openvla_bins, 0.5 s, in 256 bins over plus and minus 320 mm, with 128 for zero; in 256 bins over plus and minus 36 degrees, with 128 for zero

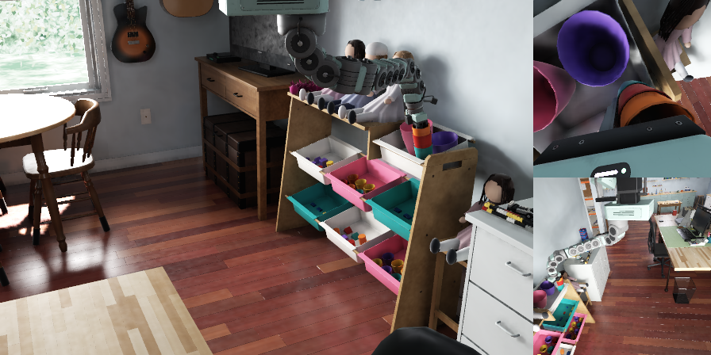R 645 -143 2405, 24 89 38, 16 35 -92, 12. Base. Camera 1632, -1 -93 -37

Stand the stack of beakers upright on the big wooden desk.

121 92 111 110 115 161 19 128 128 128
